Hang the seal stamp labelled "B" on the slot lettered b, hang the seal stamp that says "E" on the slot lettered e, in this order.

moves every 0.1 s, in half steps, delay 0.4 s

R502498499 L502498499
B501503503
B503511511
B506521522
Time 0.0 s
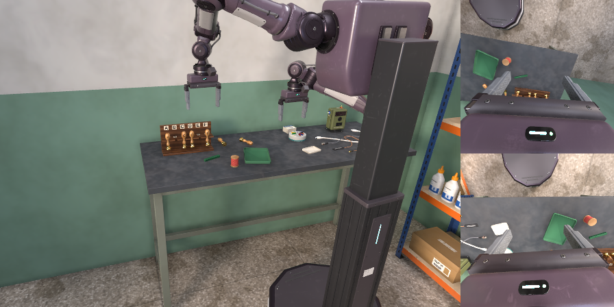C525 R574619590500600500408500461110e650595551 L477597552500600500408500461110e490494486

R495500497 L495502495 B509531532
B511539540
B513545546
B513548550
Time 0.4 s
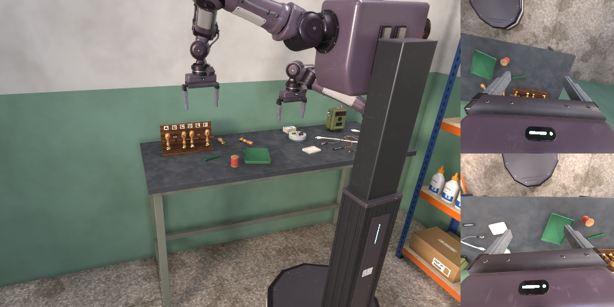C525 R568619589500600500409500458110e643595551 L473596547500600500409500458110e486494481

B513549551
B512547548
B511543544
B510536537
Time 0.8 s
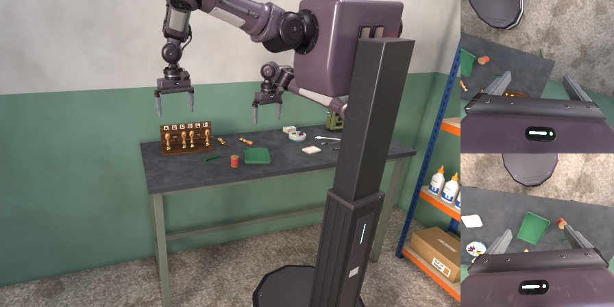C525 R535619578500600500416500446110e617595552 L447597523501600500416500446110e471494460

B508527529
B505517519
B503508508
B504506507
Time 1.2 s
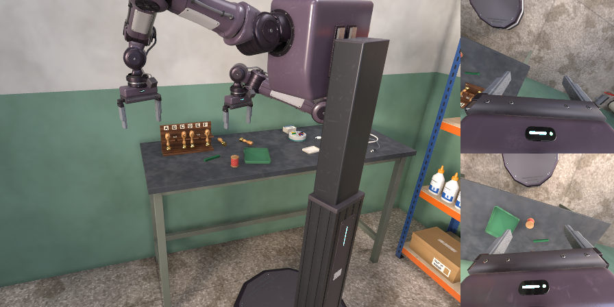C525 R507619562500600500424501435110e592595548 L427597496501600500424501435110e460494437

B510513517
B519525531
B525535543
B529543551
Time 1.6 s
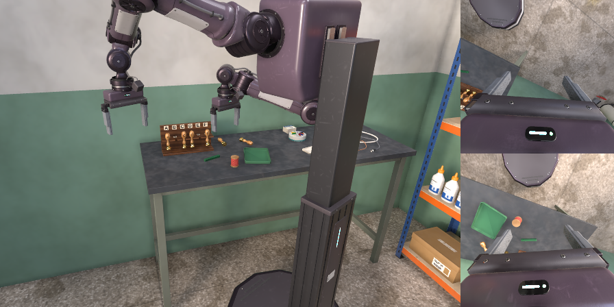C525 R500619558500600500427500432110e584595546 L422596488500600500427500432110e457494431

B532547556
B533547556
B530544554
B526538547
